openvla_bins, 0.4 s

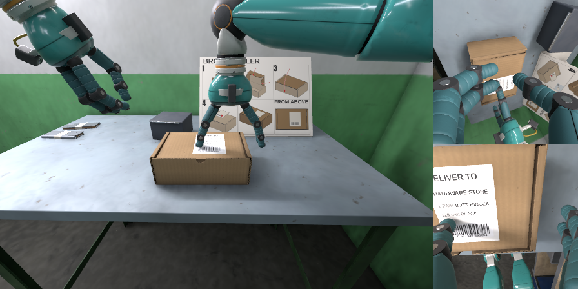R 31 -10 404, 3 89 46, 100 -3 0, 126, tips 0 -73 147, 12 74 146, -12 74 147. L -191 -90 335, 34 60 72, -1 -77 64, 18, tips 0 18 145, 12 -17 146, -12 -17 147. Base. Camera 268, 0 -89 -46

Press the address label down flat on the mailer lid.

134 112 157 128 128 128 241 128 127 127 128 128 128 128 128 128 128 128 128 128 128 128 36 128 128 128 128 128 128 128 128 128 128 128 128
